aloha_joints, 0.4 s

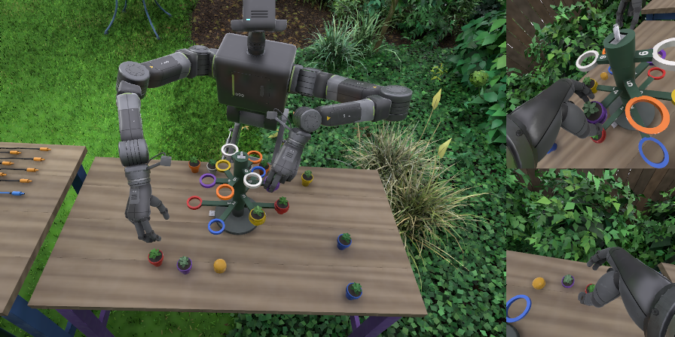R joints 114 24 -111 58 -72 40 -141, 735 -102 194, -1 42 -91, 100 1 0, 58, tips 15 10 124, 24 83 125, 6 84 125, -10 40 66, -21 39 59. L joints 130 59 -109 124 76 -59 69, 485 172 214, -1 -20 -98, -99 10 -1, 55, tips 15 -11 125, 24 -81 126, 6 -81 126, -10 -43 57, -22 -40 52. Torso joints 177. Base. Camera 1155 214 998, -66 -11 -74, -24 97 7
[2.261, 1.027, -1.910, 2.168, 1.332, -1.037, 1.207, 0.57, 0.015, -0.011, 0.125, 0.024, -0.081, 0.126, 0.006, -0.081, 0.126, -0.010, -0.043, 0.057, -0.022, -0.040, 0.052, 1.982, 0.410, -1.942, 1.007, -1.260, 0.703, -2.453, 0.60, 0.015, 0.010, 0.124, 0.024, 0.083, 0.125, 0.006, 0.084, 0.125, -0.010, 0.040, 0.066, -0.021, 0.039, 0.059, 0.177, 0.000, 0.000, 0.000]

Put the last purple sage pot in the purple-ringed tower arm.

[2.258, 1.044, -1.911, 2.167, 1.339, -1.029, 1.191, 0.63, 0.015, -0.008, 0.125, 0.024, -0.085, 0.126, 0.006, -0.085, 0.126, -0.010, -0.041, 0.065, -0.022, -0.039, 0.058, 1.985, 0.401, -1.958, 1.011, -1.275, 0.692, -2.414, 0.62, 0.015, 0.009, 0.124, 0.024, 0.084, 0.125, 0.007, 0.084, 0.125, -0.010, 0.041, 0.065, -0.021, 0.039, 0.059, 0.177, 0.000, 0.000, 0.000]
